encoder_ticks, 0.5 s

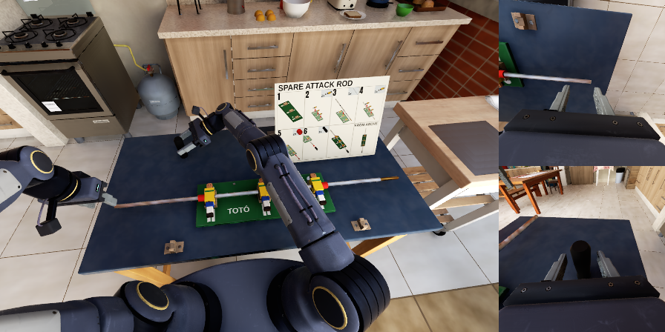R joints -19 88 -17 24 66 79 77, 617 193 49, -22 88 -42, 97 24 0, 58. L joints 43 -7 22 119 -14 50 -17, 344 356 139, 21 0 -98, 1 100 0, 46. Torso joints 464. Base. Camera 46 -8 638, 59 -8 -80, -13 -99 0
1828,3054,1849,2322,2793,2951,2922,58,2542,1967,2293,3401,1887,2611,1856,46,464,0,0,2048

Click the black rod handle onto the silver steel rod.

1828,3057,1848,2315,2792,2953,2927,0,2542,1967,2293,3401,1887,2611,1855,46,464,0,0,2048
